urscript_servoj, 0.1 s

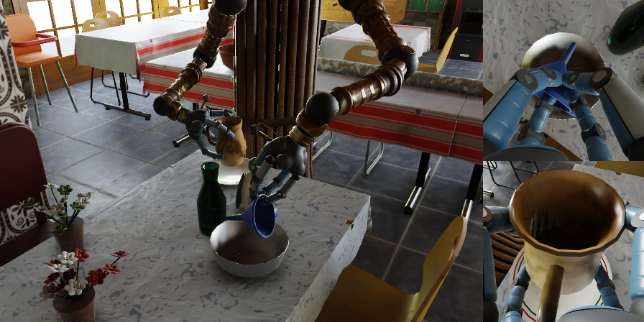R joints -4 -54 41 126 98 -90 34, 190 -274 154, 38 82 -42, 53 -56 -63, 119, tips 0 -62 177, 63 6 178, 3 77 179, -77 -5 179. L joints 1 68 -82 64 -92 57 -92, 721 -301 224, -3 -57 -82, -84 -43 33, 9, tips 0 10 177, 11 -2 179, 0 -19 180, -12 -1 179. Torso joints 420. Camera 1661 -555 816, -87 20 -45, 22 98 0
servoj([-0.0652, -0.9478, 0.7187, 2.1977, 1.7088, -1.5686, 0.6007]) # right
rq_move(99) # right
set_thumb([0.000, -0.062, 0.177]) # right
set_index([0.063, 0.006, 0.178]) # right
set_middle([0.003, 0.077, 0.179]) # right
set_ring([-0.077, -0.005, 0.179]) # right
servoj([0.0192, 1.1884, -1.4362, 1.1125, -1.6139, 1.0024, -1.6123]) # left
rq_move(243) # left
set_thumb([0.000, 0.010, 0.177]) # left
set_index([0.011, -0.002, 0.179]) # left
set_middle([0.000, -0.019, 0.180]) # left
set_ring([-0.012, -0.001, 0.179]) # left
set_torso([0.420])

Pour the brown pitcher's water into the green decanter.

servoj([-0.0654, -0.9485, 0.7202, 2.1992, 1.7100, -1.5692, 0.6022]) # right
rq_move(119) # right
set_thumb([0.000, -0.030, 0.168]) # right
set_index([0.010, -0.001, 0.157]) # right
set_middle([-0.001, 0.023, 0.165]) # right
set_ring([-0.021, 0.000, 0.163]) # right
servoj([0.0146, 1.1818, -1.4369, 1.1001, -1.6134, 0.9965, -1.6230]) # left
rq_move(255) # left
set_thumb([0.000, 0.008, 0.177]) # left
set_index([0.007, -0.004, 0.177]) # left
set_middle([0.000, -0.010, 0.177]) # left
set_ring([-0.008, -0.003, 0.177]) # left
